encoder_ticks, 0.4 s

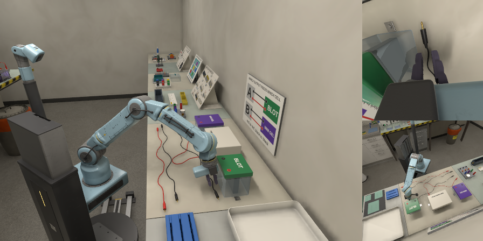R joints 66 43 -18 74 -3 58 36, 209 -643 60, 2 -27 -96, -69 70 -21, 17. Torso joints 363. Base. Camera -526 -983 749, 74 51 -44, 56 -83 -2
2804,2537,1847,2886,2018,2710,2457,17,363,0,0,2048

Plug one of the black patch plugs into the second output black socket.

2826,2583,1856,2860,2037,2685,2449,17,363,0,0,2048
